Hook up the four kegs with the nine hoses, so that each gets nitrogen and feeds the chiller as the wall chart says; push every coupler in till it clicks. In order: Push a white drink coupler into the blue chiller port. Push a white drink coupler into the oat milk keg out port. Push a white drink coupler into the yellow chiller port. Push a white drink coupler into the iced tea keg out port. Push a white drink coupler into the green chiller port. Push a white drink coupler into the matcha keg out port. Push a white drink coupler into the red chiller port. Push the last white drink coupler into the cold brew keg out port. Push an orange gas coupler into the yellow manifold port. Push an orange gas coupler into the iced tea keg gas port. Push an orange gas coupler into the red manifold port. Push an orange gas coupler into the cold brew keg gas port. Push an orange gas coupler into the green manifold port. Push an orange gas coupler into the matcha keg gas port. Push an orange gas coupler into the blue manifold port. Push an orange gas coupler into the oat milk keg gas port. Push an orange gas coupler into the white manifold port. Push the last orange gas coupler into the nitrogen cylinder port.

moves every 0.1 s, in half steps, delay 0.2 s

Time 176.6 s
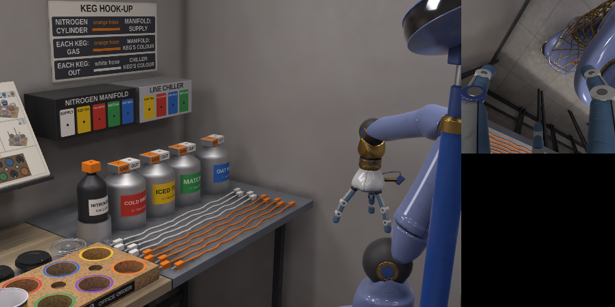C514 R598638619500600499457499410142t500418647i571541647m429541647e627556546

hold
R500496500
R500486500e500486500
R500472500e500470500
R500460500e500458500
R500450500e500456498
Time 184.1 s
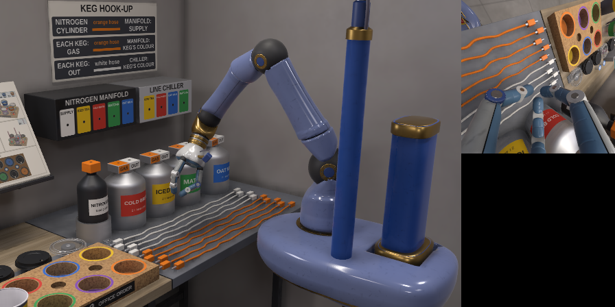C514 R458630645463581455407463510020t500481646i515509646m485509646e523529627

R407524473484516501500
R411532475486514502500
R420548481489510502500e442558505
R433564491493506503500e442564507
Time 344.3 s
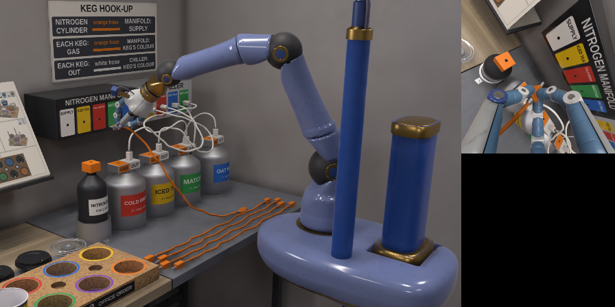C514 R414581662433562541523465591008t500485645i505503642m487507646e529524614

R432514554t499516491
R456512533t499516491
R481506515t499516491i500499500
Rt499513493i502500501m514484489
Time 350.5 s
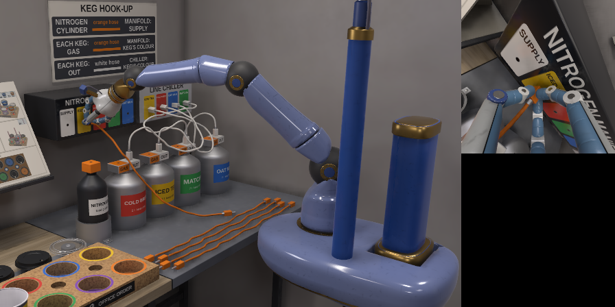C514 R389583680431558542525465590007t500486645i505502640m487507645e508542628

hold
R495506505t500515492i487493491m520488487
R498506502t500505498i496498498m506496497
R500506502t500499500i501500500m499500500
R500504502t500499500i501501500m499500500
R506496499t500498500i502501500m498500500
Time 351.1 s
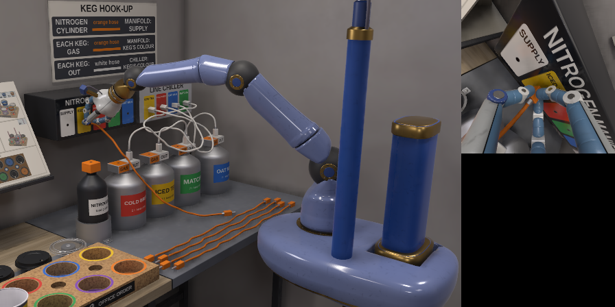C514 R389583680431558543526465590008t500485645i505502641m486508645e508541627

R515482492t500498500i502502500m498501500
R529464482t500497499i503502500m497501499
R541450474t500501499i500501500m500500499
R550436468t500501500i504503502m500500501
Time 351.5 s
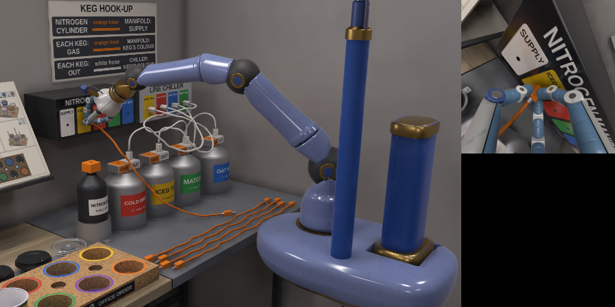C514 R391581679431558542526465590013t500482645i507503641m484509646e512537626

R561430463502498498500t500500501i506504504m500500501
R586454467505496493500t500498502i508505505m499501502
R609488475508494485500i507504504m499501501
R614508482513488472500
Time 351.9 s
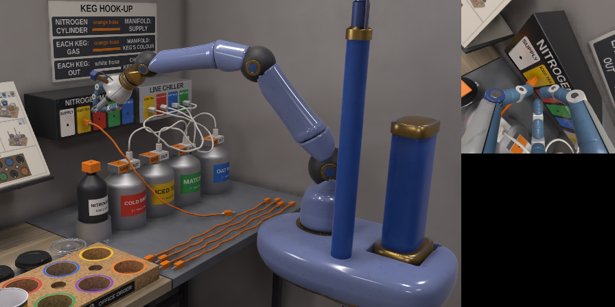C514 R402568673430558542525464590017t500482645i511506643m484509646e526526620

R607512487517482458500i503502501
R595510491516478450500
R586508494513478447500
R578508494511476447500
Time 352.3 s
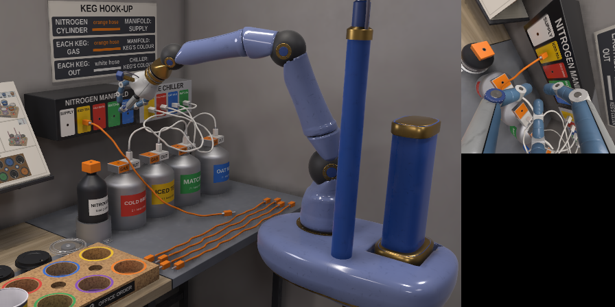C514 R423570669437565542510453588023t500480647i517509646m483510647e539519618

R574508494508474449500
R570508495506474448500
R570508495504472448500
R568508495504470450500
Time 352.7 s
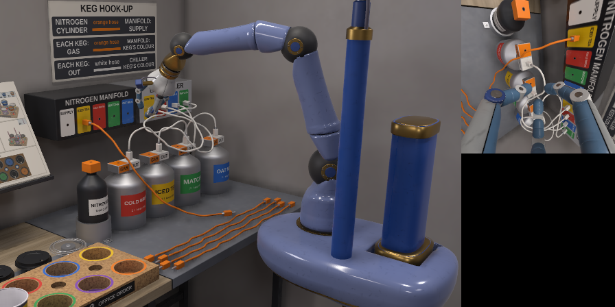C514 R443572668459582539473448581024t500480647i518510646m483510647e546517619

R570508495504468452500
R570510495501468454500
R567512497501466454500
R567518499500464453500
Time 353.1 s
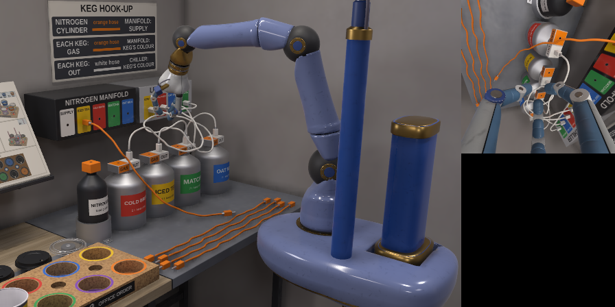C514 R458574667481591536440460570024t500480647i518510646m483510647e547517620

R566526503499464455500
R561536510501462458500
R556548517501460458500
R547560524501458460500
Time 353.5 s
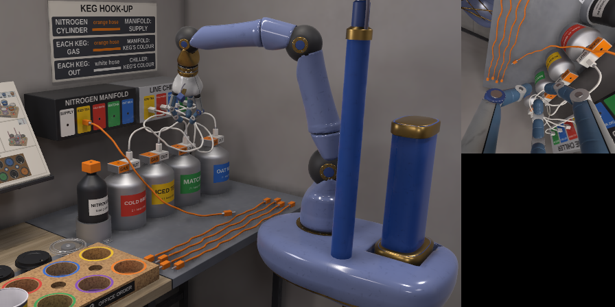C514 R472578667501594534416483551024t500480647i518510646m483510647e549516620

R540566529500458464500
R533570532500458464500
R529572533498458463500
R525574534494460461500
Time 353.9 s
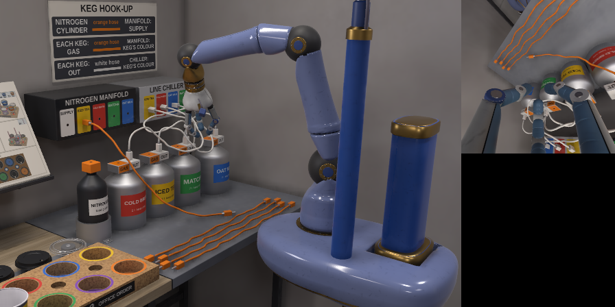C514 R482591672516592536403508523024t500480647i518510646m483510647e546517621

R527574535490464460500
R527574535487468457500
R529576535485470457500
R530580537482470459500
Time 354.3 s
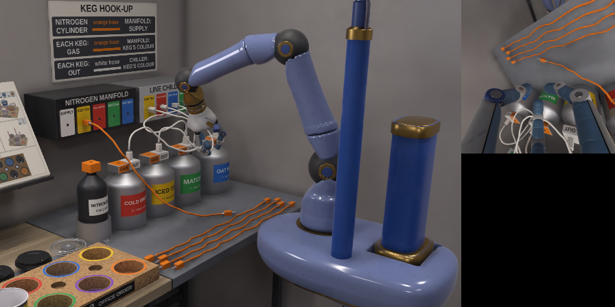C514 R488606679531587538407536494024t500480647i518510646m483510647e535522626

R532586540480470460500
R531596544480472462500
R525606547483478467500
R505612543491488482500
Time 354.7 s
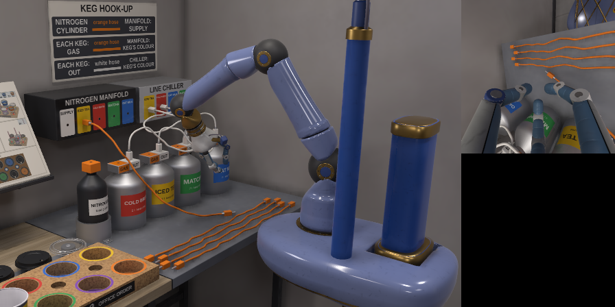C514 R495623687549579535426560469024t500480647i518510646m483510647e522531634

R488608539497494495500
R479584527
R481554517
R489524506
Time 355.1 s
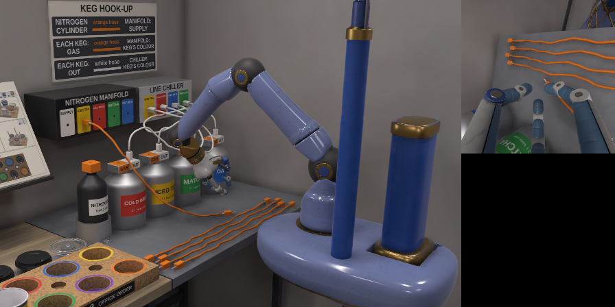C514 R496646696557575534437566459024t500480647i518510646m483510647e510545642

hold
hold
hold
R505510505503508496500
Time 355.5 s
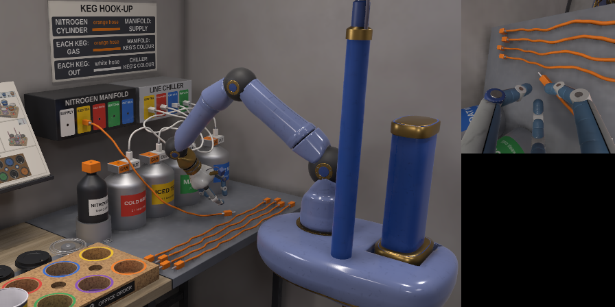C514 R494651697556575535437566459024t500480647i518510646m483510647e508547643

R513520508503514492500
R516528511506518491500
R519530509508518491500
R519530509
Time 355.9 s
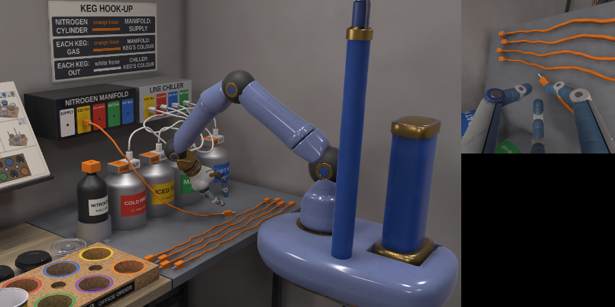C514 R496653698560573533437569464024t500480647i518510646m483510647e505552645

R517530509500504498500
R513528506
R506524503500500500500
R502518500
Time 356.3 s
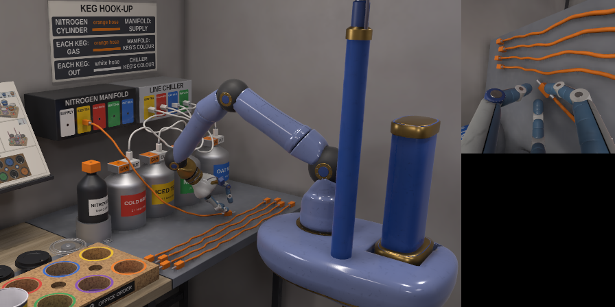C514 R499659700565570530437572471024t500480647i518510646m483510647e503557648

R502512500
R500508500
R500506500
hold
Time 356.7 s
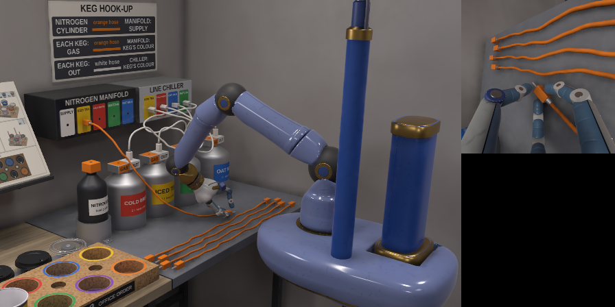C514 R500663700565570530437572471024t500480647i518510646m483509647e502559648

Ri500502501m499502500
Rm499503500
Rm499504501
Ri500503501
